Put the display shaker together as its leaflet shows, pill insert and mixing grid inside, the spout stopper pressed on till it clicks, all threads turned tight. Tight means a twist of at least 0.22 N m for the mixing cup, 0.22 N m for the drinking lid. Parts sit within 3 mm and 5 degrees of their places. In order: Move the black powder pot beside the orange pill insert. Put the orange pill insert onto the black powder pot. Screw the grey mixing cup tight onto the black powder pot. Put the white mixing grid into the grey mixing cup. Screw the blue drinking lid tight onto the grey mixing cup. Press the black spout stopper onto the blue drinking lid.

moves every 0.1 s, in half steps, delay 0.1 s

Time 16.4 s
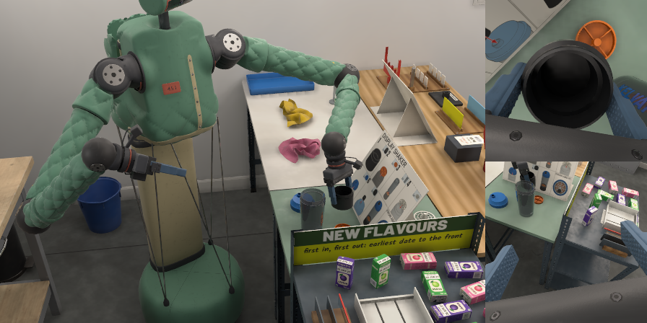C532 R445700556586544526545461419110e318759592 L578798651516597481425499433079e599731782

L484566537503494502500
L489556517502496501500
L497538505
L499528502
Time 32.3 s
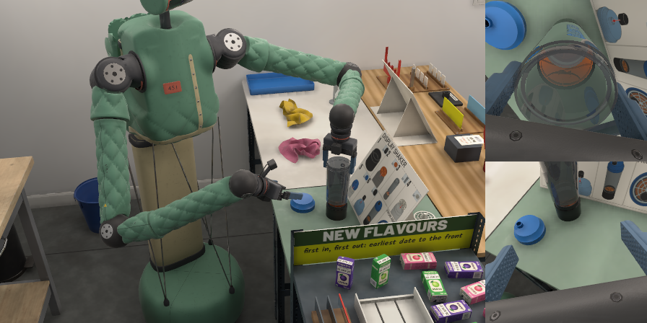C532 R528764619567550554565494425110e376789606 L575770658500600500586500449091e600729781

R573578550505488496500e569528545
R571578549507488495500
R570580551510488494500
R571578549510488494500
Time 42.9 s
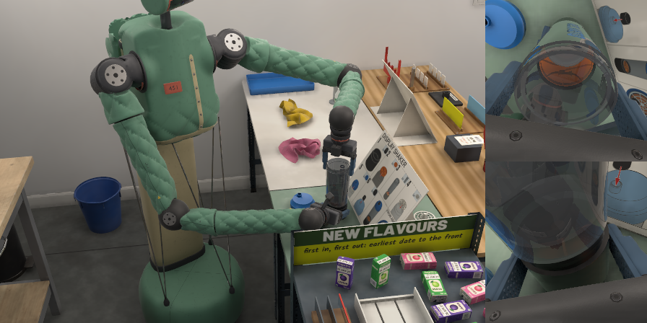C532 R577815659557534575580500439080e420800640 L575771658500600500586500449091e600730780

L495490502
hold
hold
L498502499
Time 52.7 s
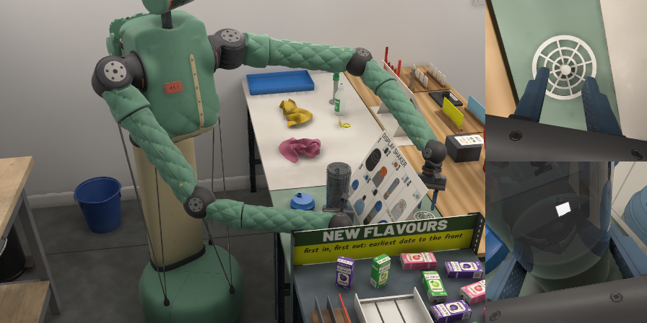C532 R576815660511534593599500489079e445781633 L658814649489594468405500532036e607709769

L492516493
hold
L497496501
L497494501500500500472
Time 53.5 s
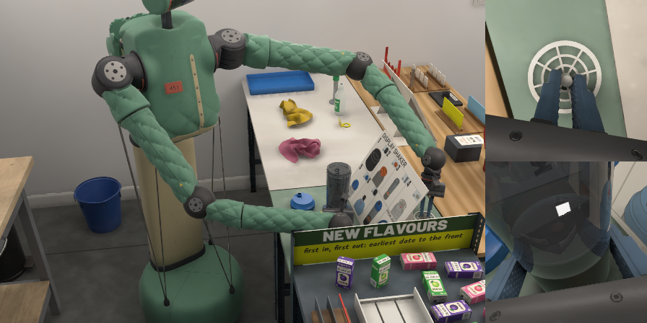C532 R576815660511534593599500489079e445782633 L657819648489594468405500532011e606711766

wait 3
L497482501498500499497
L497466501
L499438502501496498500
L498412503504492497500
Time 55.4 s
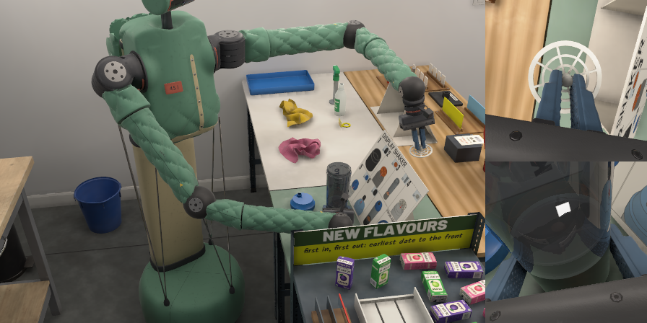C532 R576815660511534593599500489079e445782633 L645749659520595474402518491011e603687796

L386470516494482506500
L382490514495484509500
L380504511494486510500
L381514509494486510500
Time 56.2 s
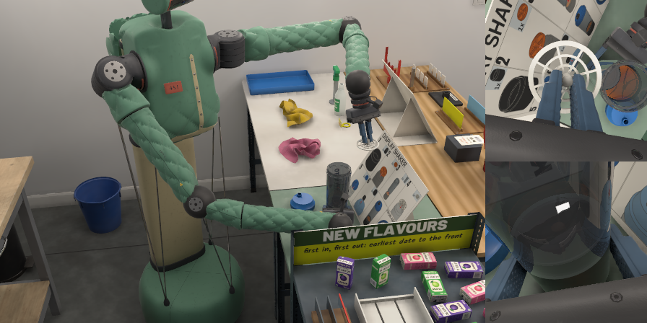C532 R576815660511534593599500489079e445781633 L598747665517594471406507466011e600687806

L414542494496488507500e512506470
L432542487497490505500
L459530487498494503500
L477520492499496502500
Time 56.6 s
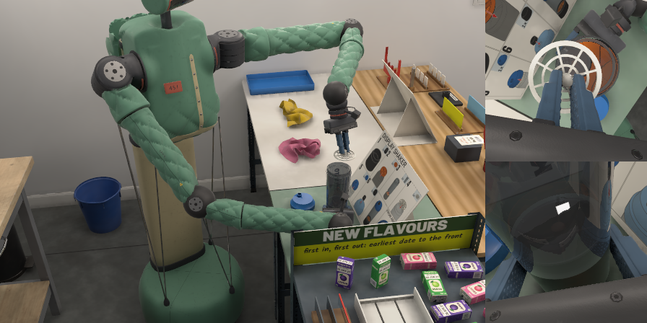C532 R576815660511534593599500489079e446781633 L579757663515594469409501458011e602688801

L490508497
hold
hold
hold
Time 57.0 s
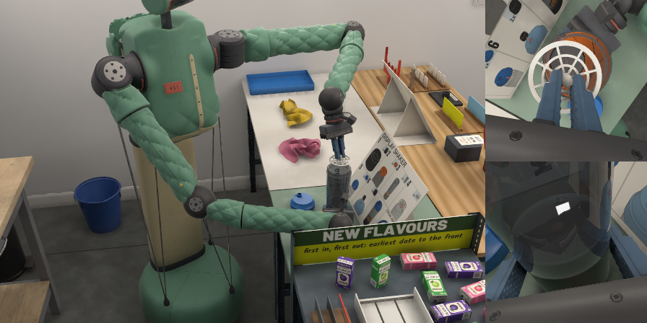C532 R576815660511534593599500489079e446781633 L577760662515594469410500456011e603690798

L492502489
L489510475
L489520475
L491526483
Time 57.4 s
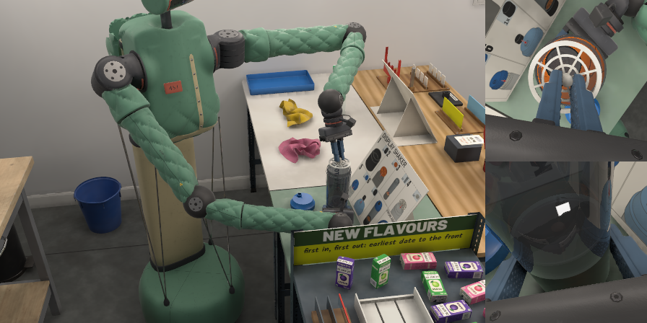C532 R575815660511534593599500489079e445781633 L576762658515594469410500456011e604690795

L492526493
L496520500
L497510501
hold
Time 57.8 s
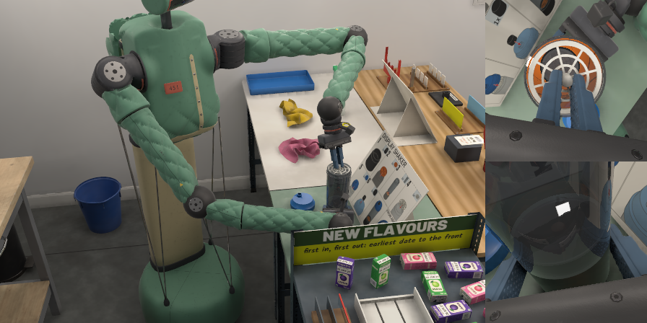C532 R576815660510534593599500489079e446781633 L575767657515594469410500456011e604692792

L497498501
hold
L497496501500500500515
hold
hold
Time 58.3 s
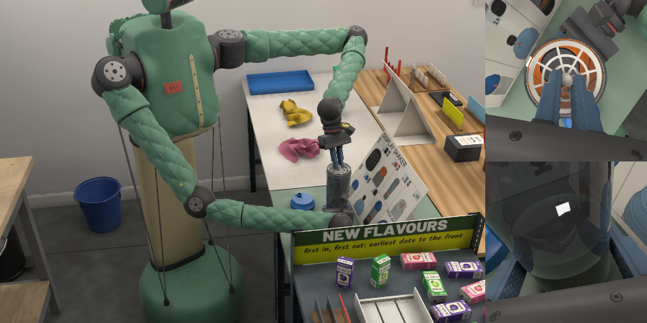C532 R576815660511534593599500489079e445781634 L575768657515594469410500456023e604692792

hold
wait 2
L497484501
L496470503500498500500
L492452502501492503500
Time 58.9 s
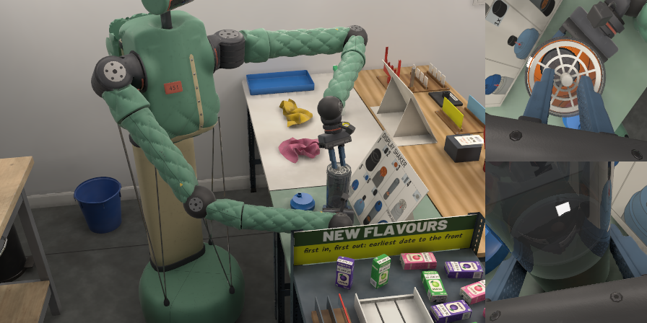C532 R576815660510534593599500489079e445781633 L575766657515594469410500456026e604692792

L486444504503482506523
L476458507506462510500
L464486512509444517540e509500464
L453520515510436519524e510506457
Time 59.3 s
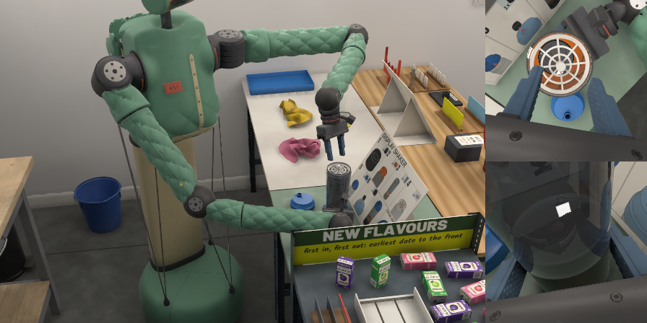C532 R576815660511534593599500489079e445781633 L572757658515596475421496438059e605690790

L443548521510432519529e509518459
L440572526508440518500e505528466
L437586531506448517517
L440592533508456514500
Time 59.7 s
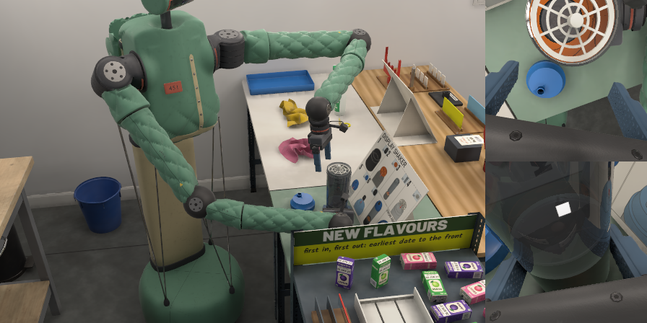C532 R576815660510534593599500489079e446781633 L560770663510599487459492409106e606693783

L441596536508460514500
L447596534508464511500
L450594532509466509500e499538477
L460580526508472507500e498532474
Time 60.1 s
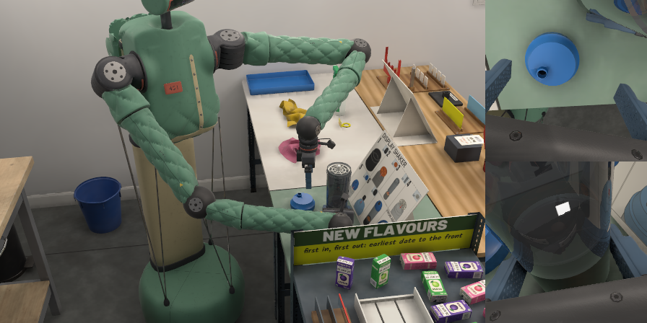C532 R576815660511534593599500489079e445782633 L549791670503600495488496401110e606702779

L470566520507478504500
L482546513503486502500
L490526506502492501500
L496510503
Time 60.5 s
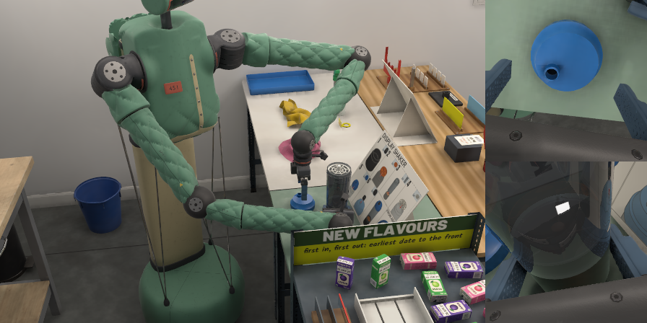C532 R576815660511534593599500489079e446781634 L544804674501600500502500400110e606708775

L497500501
L497496501500500500500
hold
L497498501
L498508499
L501520498
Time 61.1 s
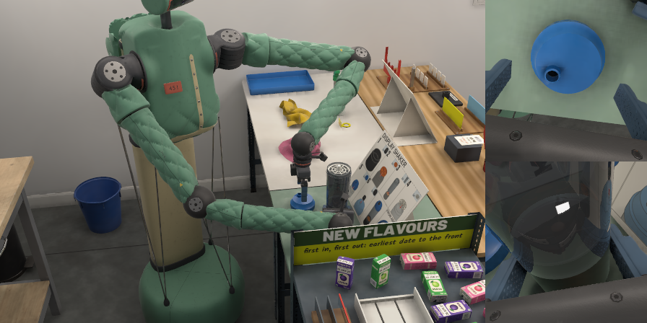C532 R576815660511534593599500489079e445781634 L544806674500600500503500400110e606709775

L501534498
L500542500
L498544499e498518483
L498540499e498516483
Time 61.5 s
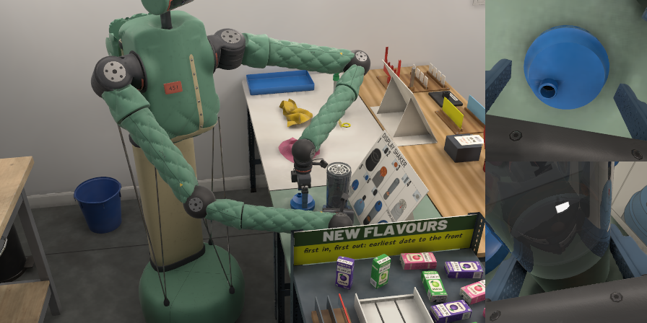C532 R576815660511534593599500489079e446781634 L544814673500600500503500400110e605712773

L497532501e498514487
L496522503
L497510501
hold
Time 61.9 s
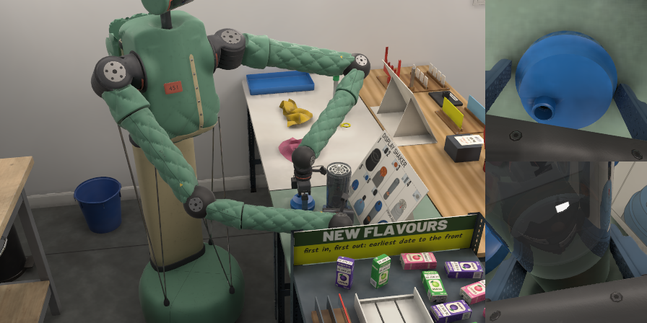C532 R576815660511534593599500489079e446781634 L544821673500600500503500400110e605715771

hold
L497496501500500500479
hold
hold
hold
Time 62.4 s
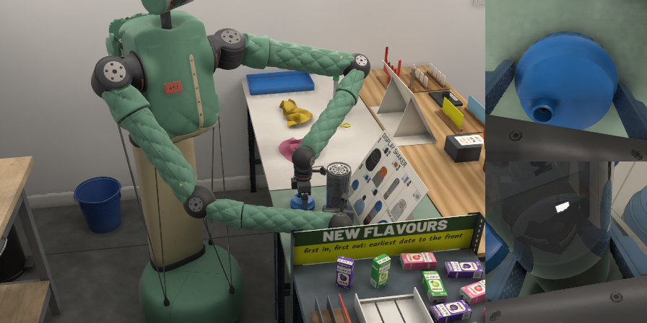C532 R576815660511534593599500489079e446781634 L545821673500600500503500400095e605715771

hold
hold
R497496501500502500500 L497482501500500500492
R497496501500506500500 L496462500500498500500
R497496501501512498500 L497432494500490500500
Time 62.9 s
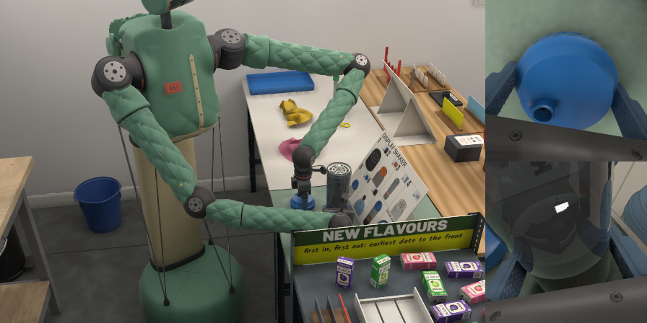C532 R576815660512534593599500488079e445782634 L545819673500600500504500400094e605715771

R498496499501518498500 L498408487500480500500e506468506
R498496499500522500500 L496388479502472501500e508462498
R497496501500522500500 L493380471502466501500e507466488
R498498499501522498500 L497376469502466501500e506466485
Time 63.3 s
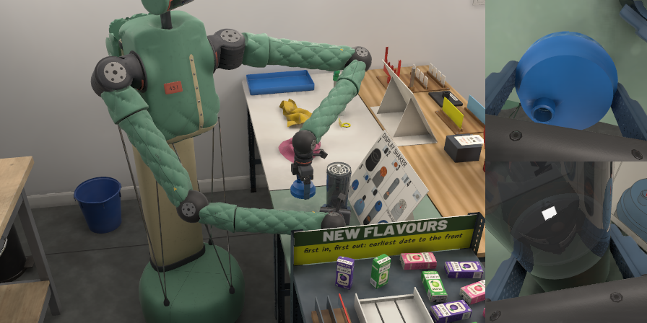C532 R576814660524535591597500474079e439786634 L544799670500600500520500402094e606708773

R500496500501524498500 L501374469502466501500e507464488
R499496502500522500500 L510380474502466501500e506466494
R500496500500522500500 L523382479500464500500e503462502
R500496500500522500500 L548400483499456497500
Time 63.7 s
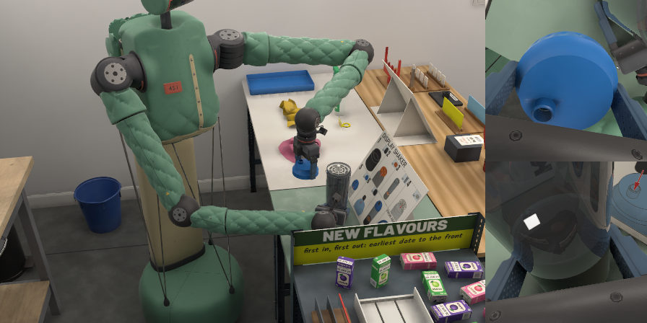C532 R576815659539534585591500459079e431793636 L546772664499600501545501411094e608700771

R500496500500522500500 L570422486499450497500
R498496499501522498500 L579458489500450500500
R498496499501520498500 L574492491500456500500
R497496501500514500500 L556510494499468497500
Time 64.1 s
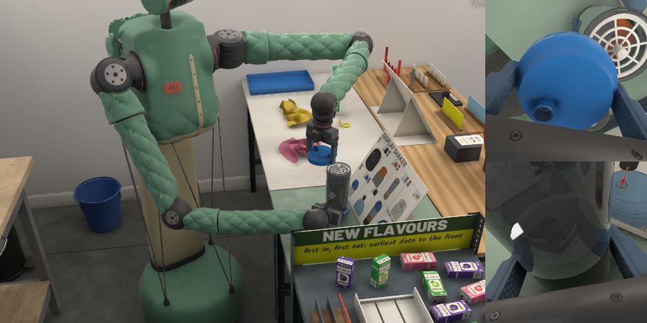C532 R577815659553534578583500444079e424797638 L561759661499600500574501432094e607694776

R497496501500508500500 L528512495499482497500
L511508497
L500500500500498500500
R497496501
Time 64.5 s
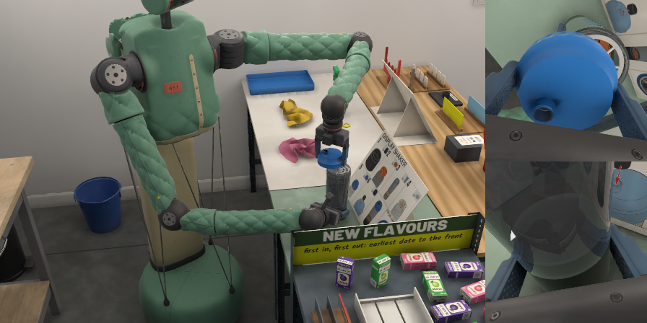C532 R577815659557534575580500440079e420800639 L568762660500600500581500442094e607695778

hold
L498498499
L506500497
L517504491
L527510488
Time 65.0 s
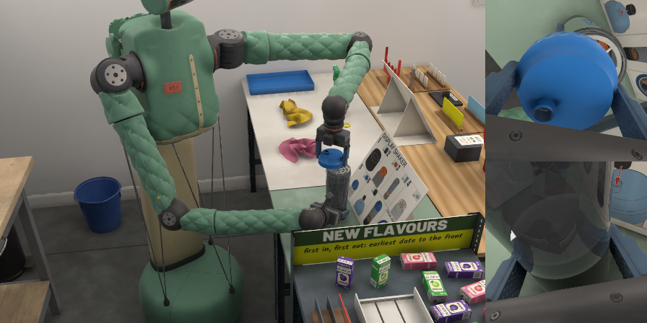C532 R577815659557534575580500440079e420800639 L569762659500600500581500442094e607695778

L530516487
L518520492
L506522497e501502489
L497520501e501504494
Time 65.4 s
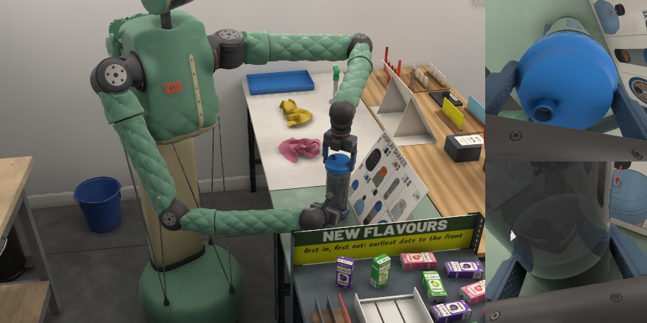C532 R577815659557534575580500440079e420800639 L575767657500600500581500442094e607696778

L496516500e501508494
L497508501
L497500501
hold
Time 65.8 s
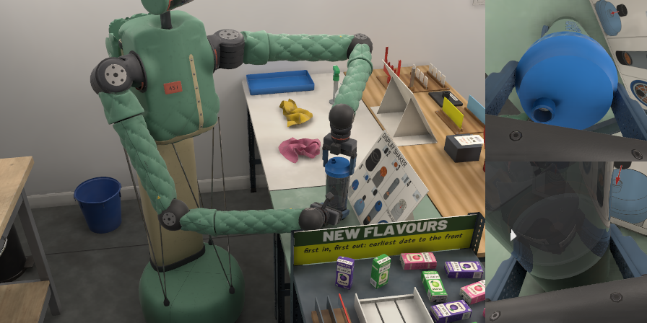C532 R577815659557534575580501440079e420800639 L575770657500600500581500442094e607696777

hold
L497500501500524500500
R497496501498498499500 L497500501500552500500
R497496501498494499500 L497500501500578500500
R497496501499492497500 L497500501500596500500
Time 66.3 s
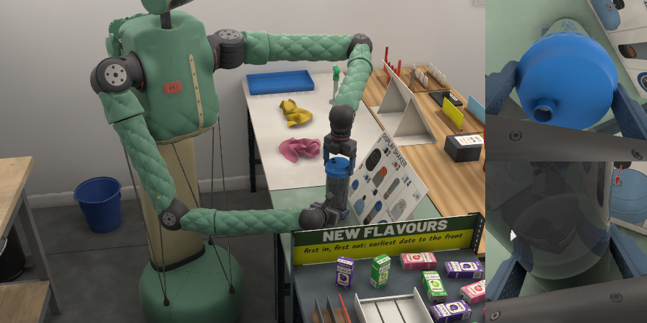C532 R577815659556534575580501440079e420799639 L575770657500600500570500428094e607696777

R497496501499490497500 L497500501500602500500e501496489
R497496501499488497500 L497500501500602500500
R497496501499488497500 L497500501500602500500
R497496501500488500500 L497500501498604499500
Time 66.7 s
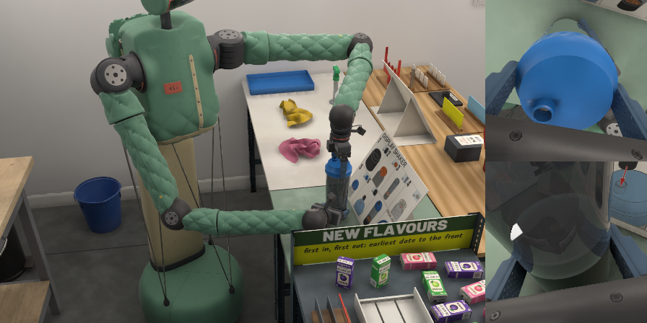C532 R577815659551534579584500446079e423798638 L575770657500600500504500400094e607696777

R497496501498488499500 L497500501498602499500e501496498
R497496501501490498500 L497500501500602500500
R495496502501490498500 L497500501500602500500
R495496502500490500500 L496500503498604499500
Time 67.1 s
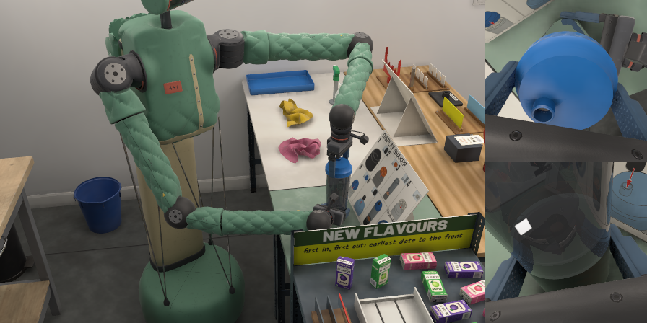C532 R576815659544534583588500453079e427795636 L575770657500600500434500425094e607695776

R497496501498488499500 L497500501498602499500e501498498
R497496501499488497500 L497500501500604500500
R496496500500490500500 L497500501500602500500
R496496500500490500500 L496500500500604500500e502498497
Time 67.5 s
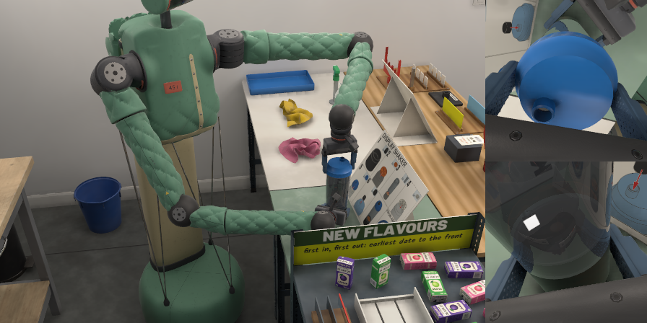C532 R576815660537534586592500460079e431792635 L575770657500600500400500492094e607694776

R497496501501488498500 L496498500500604500500
R496496500501488498500 L496498500500604500500
R496496500500490500500 L497498501499602502500
R497496501500488500500 L497498501499602502500e501494494
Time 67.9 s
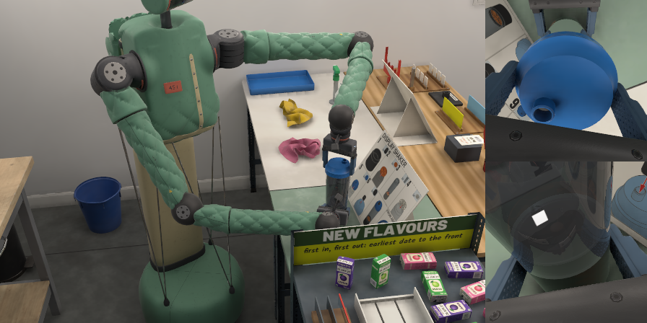C532 R576815660530534589595500468079e434789634 L575770656501600500423501564094e608694776

R497496501500488500500 L496498503500600500500
R497496501499490497500 L496498500500602500500
R497496501500490500500 L496498500500602500500
R497496501500488500500 L496498500502602501500
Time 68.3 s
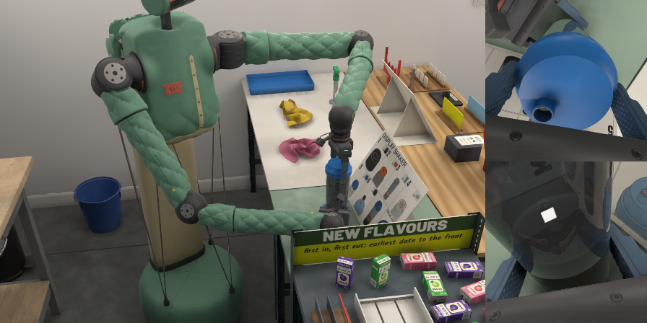C532 R576815660523534591597500476079e438787633 L575770657501600500489500599094e608693776

R496496500500490500500 L497498501501600503500e501496494
R496496500498490499500 L496498503499602502500
R496496500498488499500 L495498502500602500500
R497496501501488498500 L495498502502604501500
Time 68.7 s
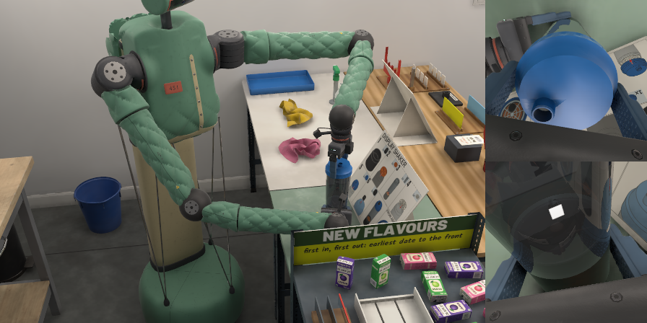C532 R575815660515534593599500484079e442783633 L575770657500600499561500580094e608692776

R497496501500490500500 L496498500502604501500e502494488
R498496499500492500500 L497498501502600501500
R496496500500494500500 L495498502502584501500
R496496500500494500500 L495498502500564500500
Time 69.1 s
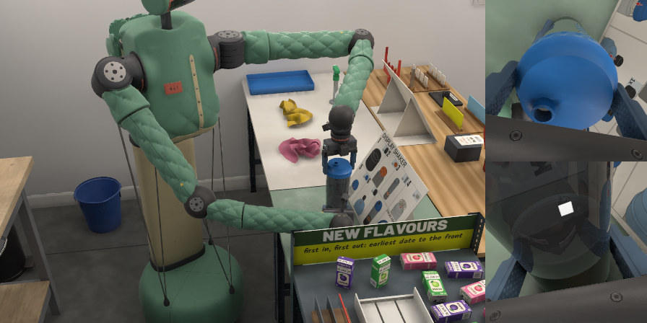C532 R575815660508534594600500491079e446781633 L575771656501600500599500515094e608691776

L496498503500538500500
L496498503
hold
hold
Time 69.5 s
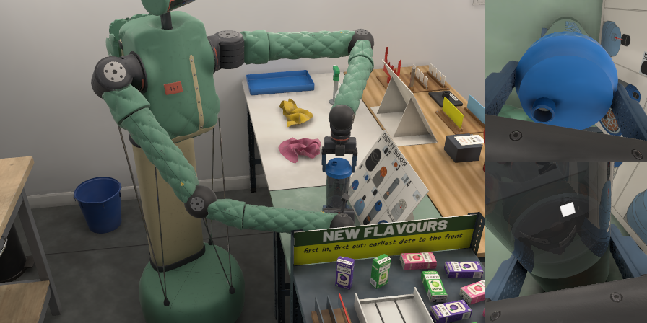C532 R575815660507534594600500492079e447780632 L575771657500600499599500486094e608691776

R497496501500498500504 L496498503502504501516
hold
hold
hold
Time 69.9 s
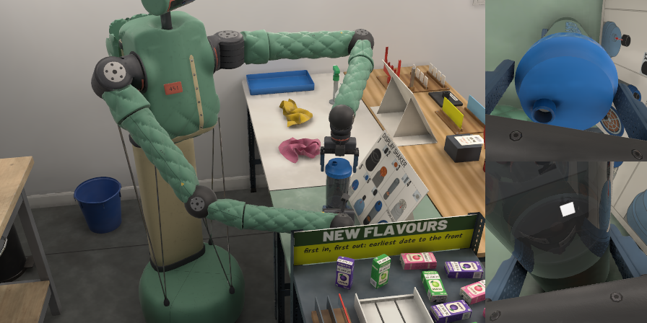C532 R575815660507534594600500493078e447780632 L575771657500600500599500486110e608691776

hold
hold
L496482500
L496464500
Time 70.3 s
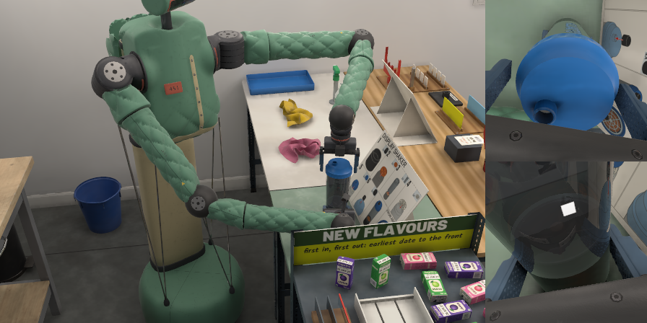C532 R575815660507534594600500493078e447780632 L575771657500600500599500485110e608691776

L497440501
L499424502500496500500
L507424508497476496500e499478518
L517436519494456494491
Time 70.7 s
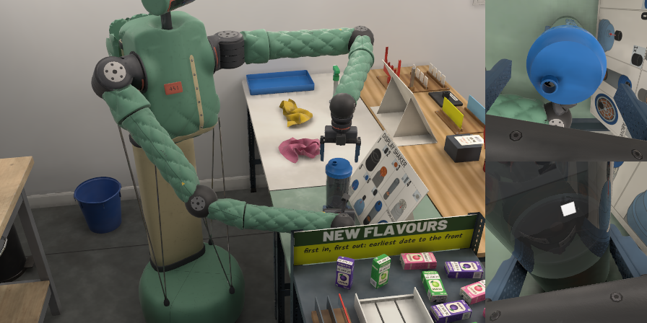C532 R575815660507534594600500493078e447780632 L575758657500600500599500488110e608688778

L532450534492438493500
L544460545490430494489
L551464552486426492500
L556468556486426492491
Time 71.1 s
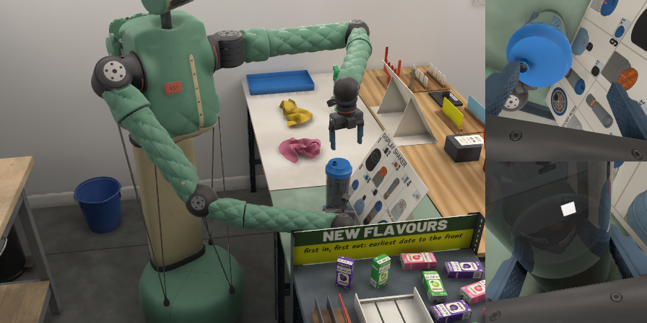C532 R575815660506534594600500493078e448779633 L583748665506600494594496535093e605685789

L562474562485424494500
L563480563484426496492
L566486566483426497500
L568488567483426497491
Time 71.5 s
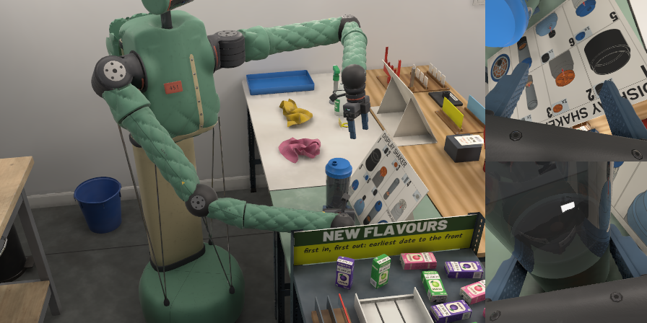C532 R575815660507534594600500493078e447779633 L598743678515598488560500580076e599685808

L569494568482426499500
R497496501 L569504568483426502492
L572514568482426504500
L572522568482426504493e471504548
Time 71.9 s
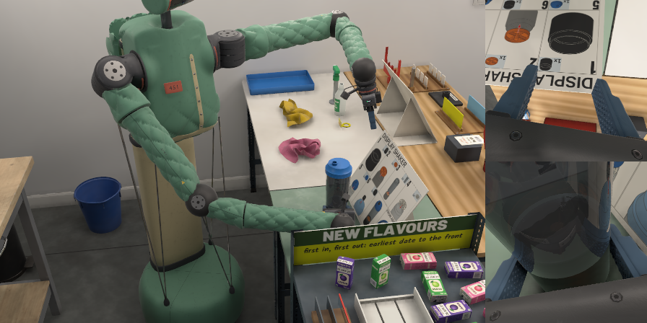C532 R575815660507534594600500493078e448779633 L614744693522597486508512599059e591685824

Re519492504 L566532562481426505500e474510538
L562542553480428507500
L557550545480428512500
L551560540479428513500
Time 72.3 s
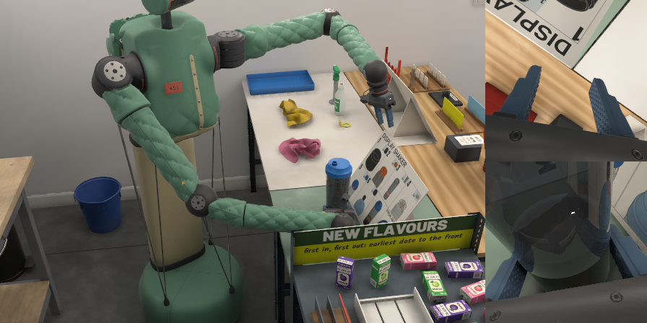C532 R575815660507534594600500493078e447780632 L629752705524596485454525585052e585686835

L544566531479428513500
L541570525479430513500
L536576518480430516500
L530578512479430518500
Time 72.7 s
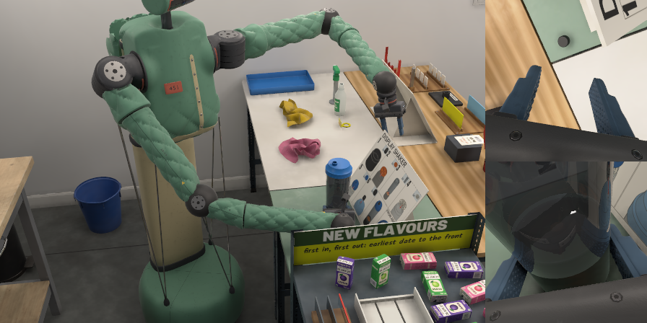C532 R575815660507534594600500493078e447780632 L639768711522596482415528545052e583686837

L528584507476430519500
L525586500476430519500
L524590495478430520500
L521594491479432521500
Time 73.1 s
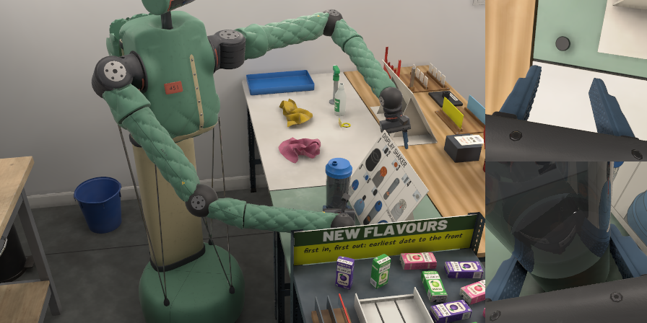C532 R575815660507534594600500493078e447780632 L646787712518595477402517490052e586687833

L517584486481444517500
L512572486486456513500
L509548489492472507500
L502528492496486503500
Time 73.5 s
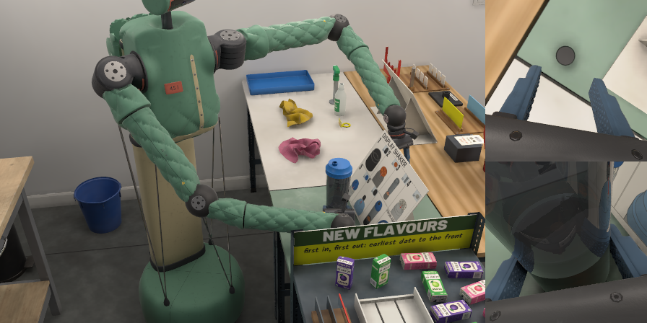C532 R575815660506534594600500493078e447780632 L650806709517595472412501453052e591689825

L499510497497494501500
hold
hold
hold
hold
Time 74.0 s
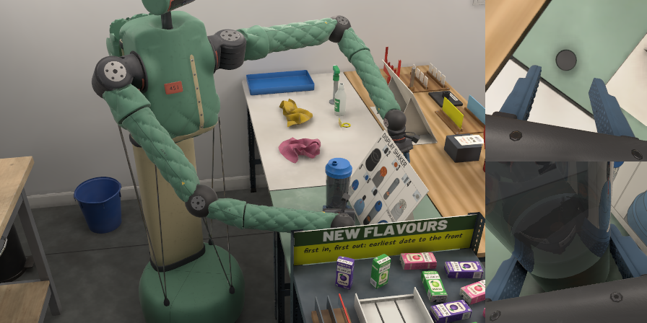C532 R575815660507534594600500493078e447780632 L651809709517594471414500449052e592690822

hold
L497494498
hold
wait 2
L500510496
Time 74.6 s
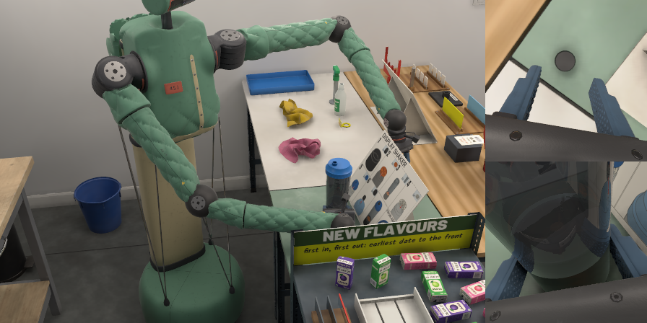C532 R575815660507534594600500493078e447780632 L651808708517594471414500449052e592690822

L505522491
L507534488
L508538486
L505534487
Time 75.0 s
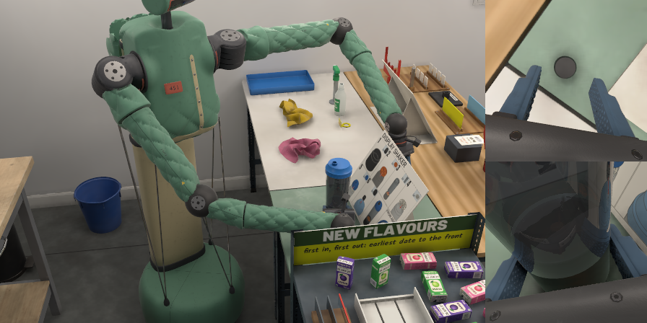C532 R575815660507534594600500493078e447780632 L652813707517594471414500449052e594692818

L502526492
L499510497
hold
hold
